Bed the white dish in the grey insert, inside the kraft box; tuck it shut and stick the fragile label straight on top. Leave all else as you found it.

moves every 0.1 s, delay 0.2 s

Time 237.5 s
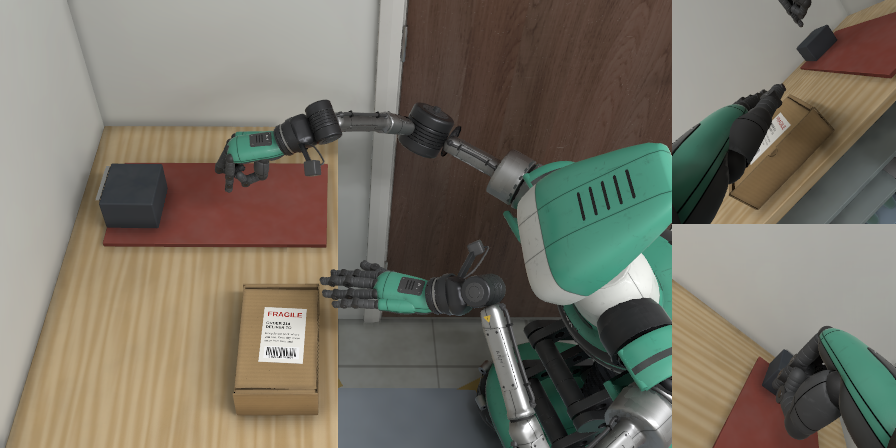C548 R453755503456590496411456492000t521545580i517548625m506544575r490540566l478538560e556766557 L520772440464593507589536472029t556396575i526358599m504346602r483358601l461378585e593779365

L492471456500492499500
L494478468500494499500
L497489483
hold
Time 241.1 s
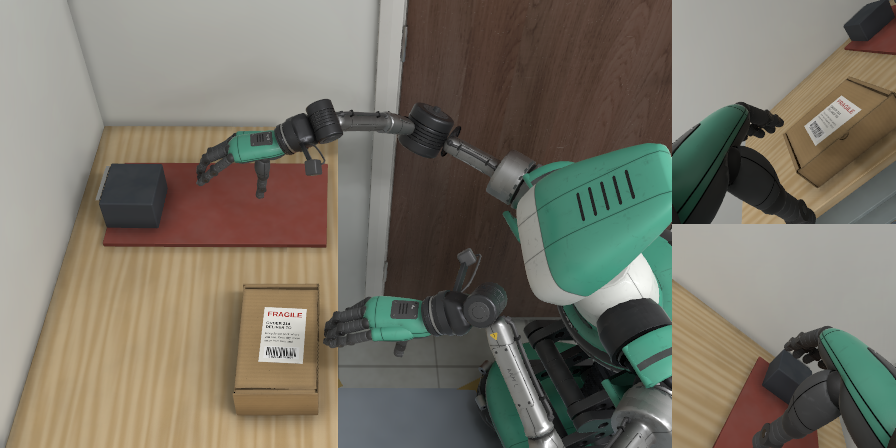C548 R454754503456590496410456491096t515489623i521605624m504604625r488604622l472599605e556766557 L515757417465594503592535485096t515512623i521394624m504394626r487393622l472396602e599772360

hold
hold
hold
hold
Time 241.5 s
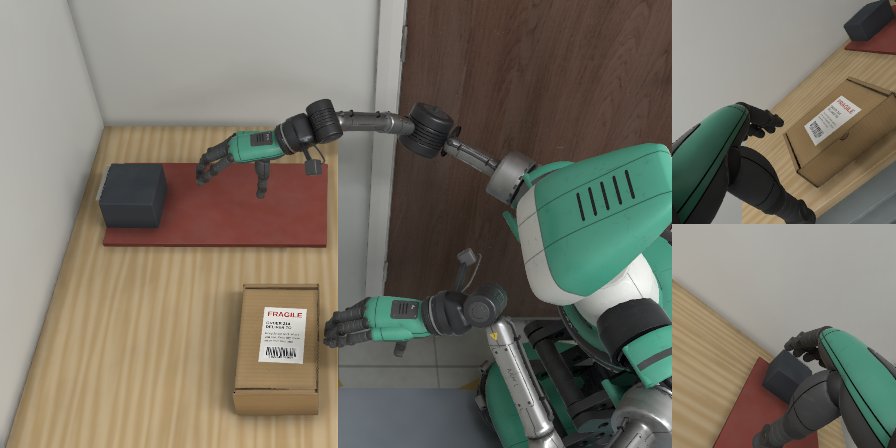C548 R454754503456590496410456492096t515488623i521606624m504606625r488607622l473601604e556766557 L515757417465594503592535485096t515512623i521394624m504394626r487393622l472396602e599772360

hold
hold
hold
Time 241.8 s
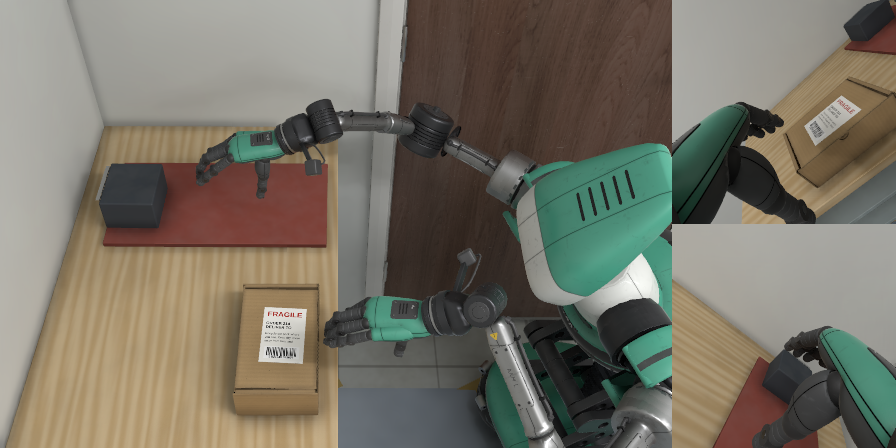C548 R454754503456590496410456492096t515488623i521606624m504606625r488607622l472601604e556766557 L515757417465594503592535485096t515512623i521394624m504394626r487393622l472396602e599772360

hold
hold
hold
hold
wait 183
done
